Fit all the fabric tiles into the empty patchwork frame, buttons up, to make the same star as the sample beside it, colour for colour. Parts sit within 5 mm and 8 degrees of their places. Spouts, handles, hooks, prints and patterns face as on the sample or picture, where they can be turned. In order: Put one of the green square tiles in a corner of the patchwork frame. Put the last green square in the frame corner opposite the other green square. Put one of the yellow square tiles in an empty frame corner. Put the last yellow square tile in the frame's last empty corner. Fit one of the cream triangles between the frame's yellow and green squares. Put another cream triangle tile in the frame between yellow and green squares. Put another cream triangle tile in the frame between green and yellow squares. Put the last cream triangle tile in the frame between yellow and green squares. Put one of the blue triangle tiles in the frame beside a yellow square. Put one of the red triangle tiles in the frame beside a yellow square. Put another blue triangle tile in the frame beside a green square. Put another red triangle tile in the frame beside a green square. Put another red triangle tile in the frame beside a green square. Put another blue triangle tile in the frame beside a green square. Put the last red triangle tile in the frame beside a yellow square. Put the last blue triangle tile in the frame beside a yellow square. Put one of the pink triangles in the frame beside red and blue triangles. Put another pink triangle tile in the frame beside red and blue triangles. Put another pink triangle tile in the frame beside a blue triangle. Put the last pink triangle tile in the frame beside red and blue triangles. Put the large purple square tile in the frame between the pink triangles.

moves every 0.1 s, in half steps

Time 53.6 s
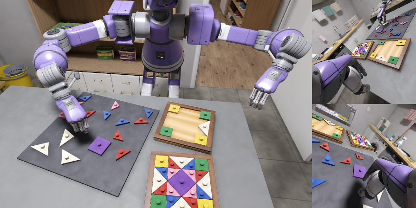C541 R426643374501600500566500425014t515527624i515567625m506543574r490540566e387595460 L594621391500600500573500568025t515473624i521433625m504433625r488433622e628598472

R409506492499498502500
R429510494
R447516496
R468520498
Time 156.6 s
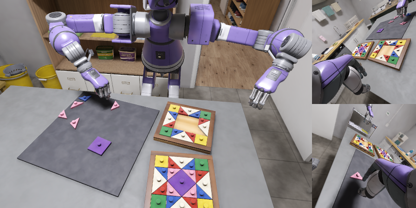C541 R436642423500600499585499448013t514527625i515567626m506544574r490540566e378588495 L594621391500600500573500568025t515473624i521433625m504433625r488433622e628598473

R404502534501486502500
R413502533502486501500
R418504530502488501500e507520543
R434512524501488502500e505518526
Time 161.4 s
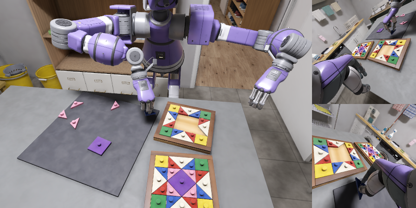C541 R493642399500600500533500406002t515534624i516558626m507544569r490541561e409577436 L594621391500600500573500568025t515473624i521433625m504433625r488433622e628598472

R593498463500526500500e607502433
R595500463498526499500e612500443
R593500463498524499500e611502457
R595500461498524499500e615502464
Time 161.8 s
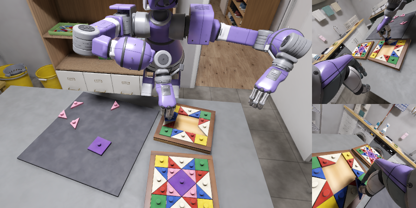C541 R514642390500600500514500401002t515534624i516558626m507544569r490541561e434577424 L594621391500600500573500568025t515473624i521433625m504433625r488433622e628598472

R593500463500524500500
R591498462498526499500
R586500465498526499500e608530492
R577500467498524499500e594550498
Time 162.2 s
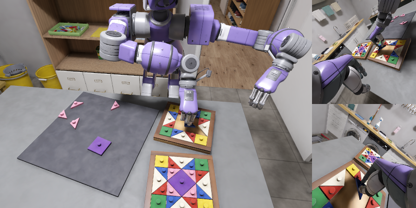C541 R532642384500600500497500400002t515534624i516558626m507544569r490541561e458581420 L594621391500600500573500568025t515473624i521433625m504433625r488433622e628598472

R563504473498522499500e584550504
R544510481498520499500e562540508
R526514488498514499500e542534507
R512514495500508500500e524526504
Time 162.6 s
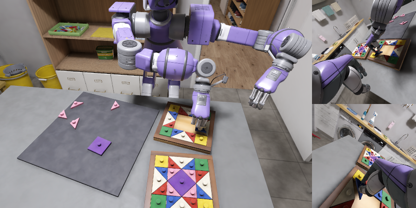C541 R543644379500600500481500402002t515534624i516558626m507544569r490541561e473590422 L594621391500600500573500568025t515473624i521433625m504433625r488433622e628598472

R505508497500504500500
hold
R500500500498500499500
hold
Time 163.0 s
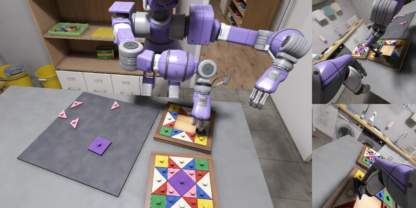C541 R543645379500600500480500402002t515534624i516558626m507544569r490541561e475592422 L594621391500600500573500568025t515473624i521433625m504433625r488433622e628598472

hold
R500506500498500499500
R501512498t501505499e496518501
R501516498498500499500e498526501
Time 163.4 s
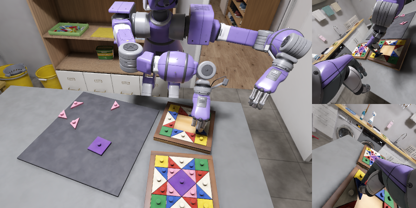C541 R543646379500600499480499402002t515534624i516557626m507544569r490541561e474593422 L594621391500600500573500568025t515473624i521433625m504433625r488433622e628598472

R501516498e499524502
R505510497
R507506496
R505504495
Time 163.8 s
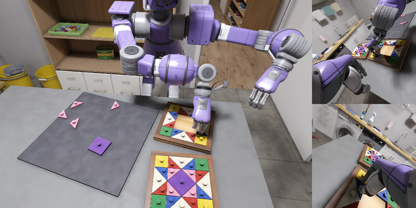C541 R544648378500600498480498402003t515533625i516557626m507544569r490541561e475597423 L594621391500600500573500568025t515473624i521433625m504433625r488433622e628598472

hold
R500500500
hold
Rt500505499i500495499
R498500501t500502500i500498500
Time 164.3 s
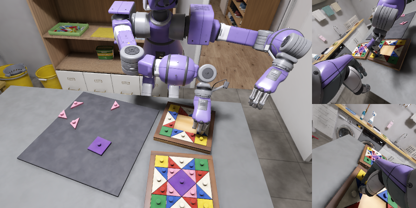C541 R544649378500600498480498402003t515533625i516557626m507544569r490541561e476597423 L594621391500600500573500568025t515473624i521433625m504433625r488433622e628598472

R498502501500498500500t500499500i500501500
Rt500498500
Ri500502499
Rt500497500i500503500
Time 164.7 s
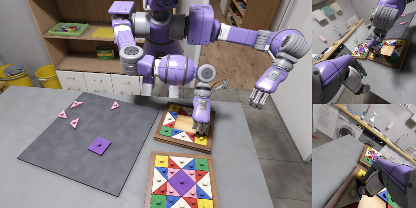C541 R544649378500600498481498402005t515531625i516559626m507544569r490541561e475597422 L594621391500600500573500568025t515473624i521433625m504433625r488433622e628598472

Rt500495500i499507500m500500501r500500501
Rt500493500i499508500m500500502r500499503
R500498500r500499504
R498486499500502500500t500497500m500500502r500499504
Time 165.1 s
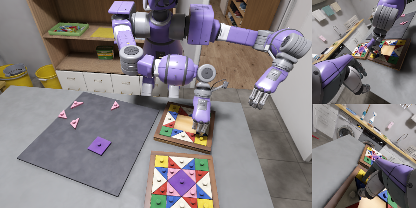C541 R544648378500600498481499402016t515525625i515566626m507544570r490540564e475597422 L594621391500600500573500568025t515473624i521433625m504433625r488433622e628598472

R494472500t500500499m500500502
R478470504500506500500t500502500m500500502
R461474508500510500500m500500502r500500501
R437486510500514500500
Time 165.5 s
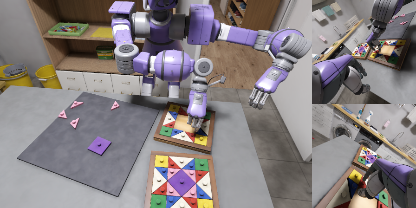C541 R538642379501600498475498403015t515526625i515567626m507544573r490540566e471594421 L594621391500600500573500568025t515473624i521433625m504433625r488433622e628598472

R418496513502514501500t500501500m500500502e428496491
R407500516502514501500e417498494
R396500518502516501500e409500499
R393502519502516501500e410504505
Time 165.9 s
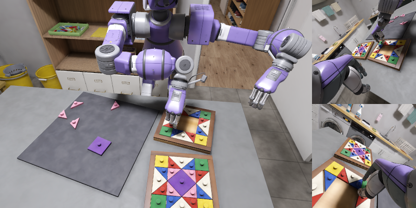C541 R517642382501600498464499407014t515527625i515567626m507544574r490540566e453594420 L594621391500600500573500568025t515473624i521433625m504433625r488433622e628598472

R390502518502516501500e404502512
R392502519502516501500e407488516
R392500519502516501500e411476522
R391500521501516502500e412480528
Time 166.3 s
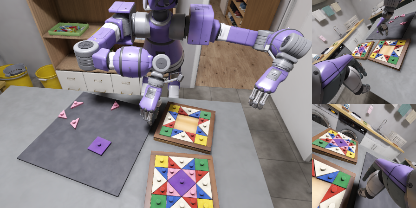C541 R496642386501600499455499411014t515527625i515567626m507544574r490540566e432592423 L594621391500600500573500568025t515473624i521433625m504433625r488433622e628598472

R391500521501516502500e410492536
R392500519500516500500e412498543
R392500517500516500500e417498548
R392500519502516501500e419498555
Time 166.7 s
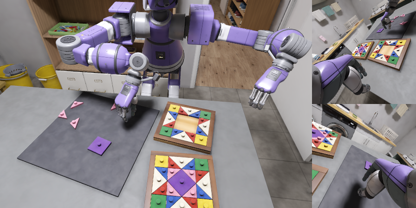C541 R469643390500600499443499418014t515527625i515567626m507544574r490540566e413591433 L594621391500600500573500568025t515473624i521433625m504433625r488433622e628598472

R393500519502516501500e426500559
R396500518502514501500e429496564
R394500517501514502500e434496567
R393500519499516502500e442498571
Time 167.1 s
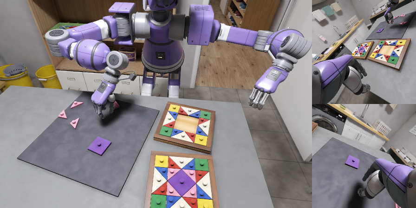C541 R445642394500600499434499425014t515527625i515567626m507544574r490540566e396591447 L594621391500600500573500568025t515473624i521433625m504433625r488433622e628599472

R393500519500516500500e444498578
R395500520502516501500e453500576
R393500519502516501500e458500578
R392500517500516500500e462500581
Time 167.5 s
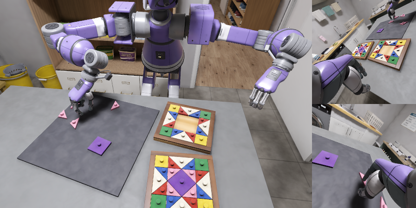C541 R424642398500600500426500432014t515527625i515567626m507544574r490540566e385590464 L594621390500600500573500568025t515473624i521433625m504433625r488433622e628598472

R396502518500514500500
R400502517499516502500
R411504516499516502500
R430510512500514500500
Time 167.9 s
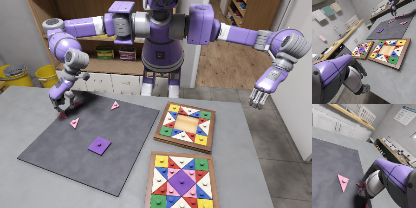C541 R401643402500600500418500443014t515527625i515567626m507544574r490540566e380591479 L594621391500600500573500568025t515473624i521433625m504433625r488433622e628598472

R447516511500512500500
R467518506500508500500
R485516502500506500500
R494510500
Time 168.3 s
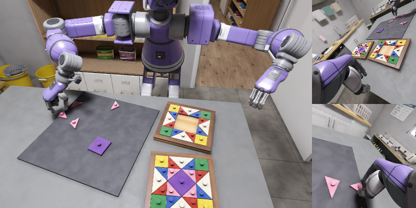C541 R395646403500600500415500447014t515527625i515567626m507544574r490540566e379591483 L594621391500600500573500568025t515473624i521433625m504433625r488433622e628598472

hold
hold
hold
R502510501t500506500i501493500
R502520501
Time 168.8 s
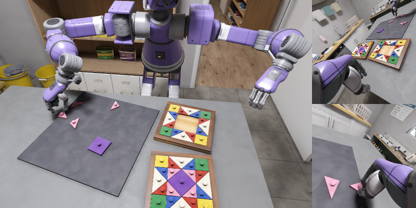C541 R395648403500600500415500447012t515528625i515566626m507544574r490540566e379592483 L594621391500600500573500568025t515473624i521433625m504433625r488433622e628598472

R500518500i501493500
R500512500t500505500i500493500
Rt500505500i500493500
Rt500503500i500496500
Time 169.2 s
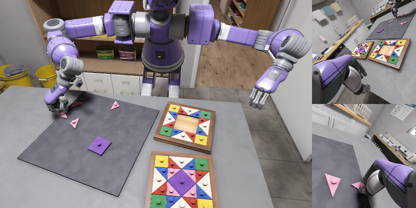C541 R395651403500600500415500447003t515533625i516559627m507544574r490540566e379592482 L594621391500600500573500568025t515473624i521433625m504433625r488433622e628598472

R500502500t500505498i501494497m500500499r500500499
Ri501493497m500500497r500500497
hold
Ri501495498m500500497r500500497
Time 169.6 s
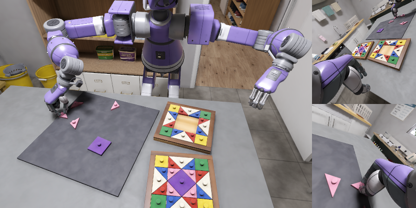C541 R395651403500600500415500447003t515533624i516558626m507544572r490540564e379592482 L594621391500600500573500568025t515473624i521433625m504433625r488433622e628598472

Rt501505499m500500497r500501497
R500498500
R502484499502498501500
R507468498500496500500
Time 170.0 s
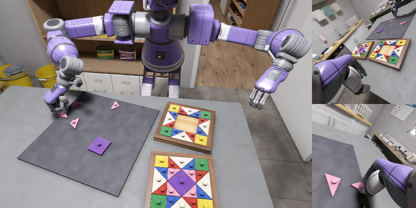C541 R395649403500600500415500447003t515533625i516558625m507544569r490541561e379592482 L594621391500600500573500568025t515473624i521433625m504433625r488433622e628598472

R519460497500488500500m500500498r500500499
R536462495500482500500
R559476489500476500500
R578492488500474500500e506494469
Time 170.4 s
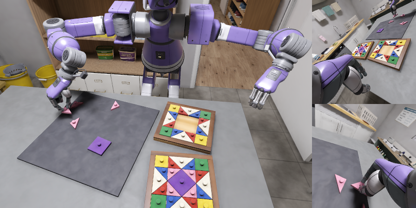C541 R401642402500600500421500439003t515533625i516558625m507544568r490541560e379591481 L594621391500600500573500568025t515473624i521433625m504433625r488433622e628598472

R591498485500472500500
R598500483500472500500
R604502484500472500500
R602500484500472500500e525500436
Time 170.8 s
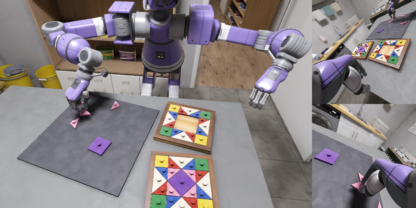C541 R424642398499600500438500422003t515533625i516558625m507544568r490541560e383591469 L594621391500600500573500568025t515473624i521433625m504433625r488433622e628598472

R602500484501470498500e532498434
R604500482501470498500e537500431
R602500484500472500500e538504434
R602500484500472500500e545502433
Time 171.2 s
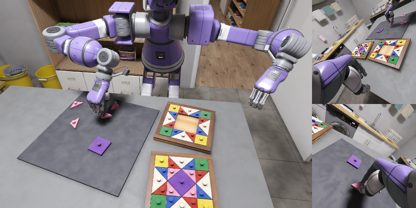C541 R447642395499600500457500410003t515533625i516558625m507544568r490541560e391591454 L594621391500600500573500568025t515473624i521433625m504433625r488433622e628598472

R600500483501472498500e550502437
R602500484501472498500e554500438
R600500483500472500500e555500442
R604500484500470500500e561502444
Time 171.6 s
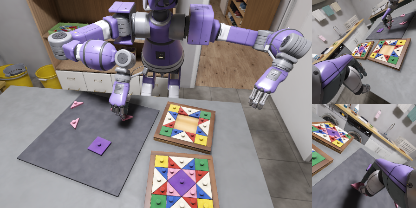C541 R469642392499600501477500403003t515533625i516558625m507544568r490541560e403591440 L594621391500600500573500568025t515473624i521433625m504433625r488433622e628598472

R602500484499472498500e561502450
R600500483499472498500e566500454
R602500484500472500500
R602500484500472500500
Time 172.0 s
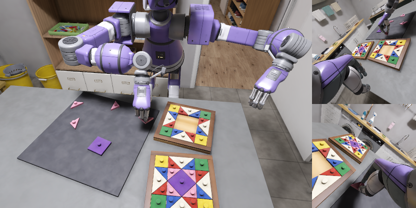C541 R491642388499600501498501400003t515533625i516558625m507544568r490541560e418591430 L594621391500600500573500568025t515473624i521433625m504433625r488433622e628598472

R602500484498472499500
R600500483499472498500e570498471
R600500483501472498500
R602498484500470500500
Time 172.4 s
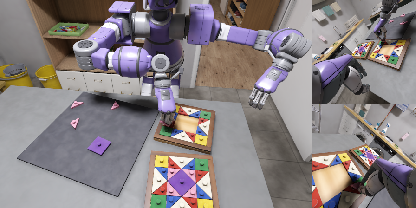C541 R514642385500600501520501402003t515533625i516558625m507544568r490541560e434592423 L594621391500600500573500568025t515473624i521433625m504433625r488433622e628598472

R593500485498472499500
R582502487499472498500e559500489
R565504488499474498500
R550508491498478499500
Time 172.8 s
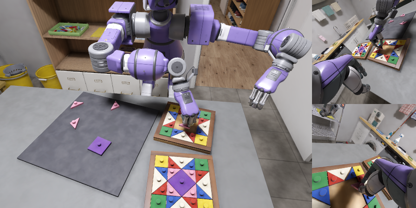C541 R532642382500600500540500408003t515533625i516558625m507544568r490541560e448592420 L594621391500600500573500568025t515473624i521433625m504433625r488433622e628598472

R530512496500484500500
R515514498501490498500
hold
hold
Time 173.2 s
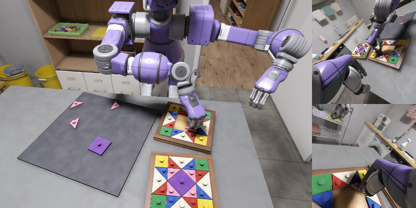C541 R537645381500600500548500412003t515533625i516558625m507544568r490541560e451594420 L594621391500600500573500568025t515473624i521433625m504433625r488433622e628598472

hold
R499506498500502500500
R499512498
R501516498500502500500
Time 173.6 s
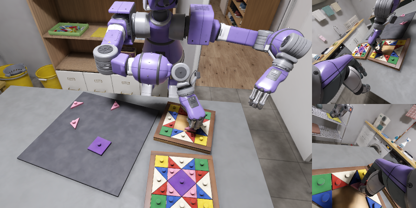C541 R537646381500600500547500412003t515533625i516558625m507544568r490541560e451595420 L594621391500600500573500568025t515473624i521433625m504433625r488433622e628598472

R501516498
R503512497
R503506495
hold
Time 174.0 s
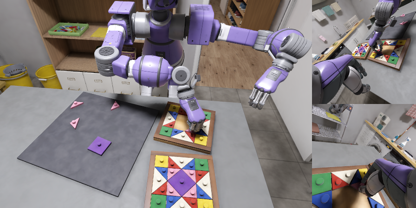C541 R537648380500600500546500411003t515533625i516558625m507544568r490541560e452596420 L594621391500600500573500568025t515473624i521433625m504433625r488433622e628598472

hold
hold
R502502501t500503499i500498499
R502504501t501500500i500499500
Rt500499500i500501500
